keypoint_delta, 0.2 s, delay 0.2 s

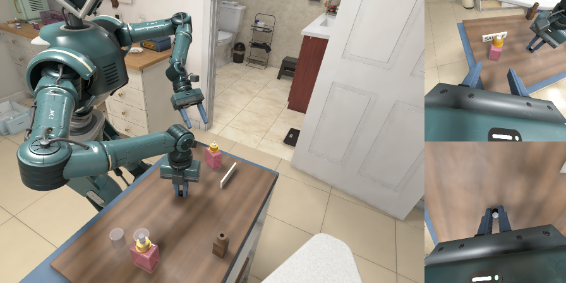R -65 613 548, 0 100 0, 99 0 -11, 14. L -28 508 787, 42 63 -65, -85 2 -53, 57. Base. Camera 637, 3 60 80, 100 -5 0

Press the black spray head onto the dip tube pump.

R503475503513500499486500502 L500500500 B500500500
